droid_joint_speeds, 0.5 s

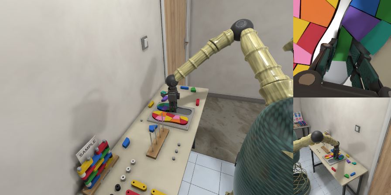R joints 139 41 25 114 -64 -55 23, 667 -301 42, -1 0 -100, 35 -94 0, 33. Torso joints 514. Base. Camera 209 487 730, 57 -63 -53, -79 -61 -12

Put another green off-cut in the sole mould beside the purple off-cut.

[-0.01, -0.01, 0.01, 0.00, -0.02, 0.00, 0.02, 0.60, 0.001, 0.000, 0.000, 0.000]
